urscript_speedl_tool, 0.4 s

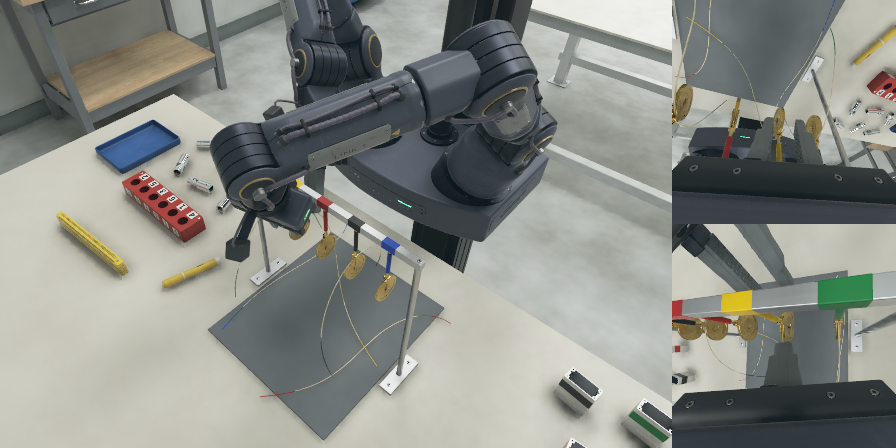R -40 572 597, -6 84 -54, -77 31 56, 0. L -81 555 538, 10 90 43, -90 -10 42, 24. Base. Camera 1654, 0 72 70, 100 0 0

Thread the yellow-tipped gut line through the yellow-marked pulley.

speedl(in_tool([0.032, -0.005, -0.002, 0.00, -0.34, 0.14]), a=5) # right
rq_move(255) # right
speedl(in_tool([-0.005, 0.003, 0.028, 0.01, -0.04, 0.10]), a=5) # left
rq_move(198) # left
set_base([0.000, 0.000, 0.000])
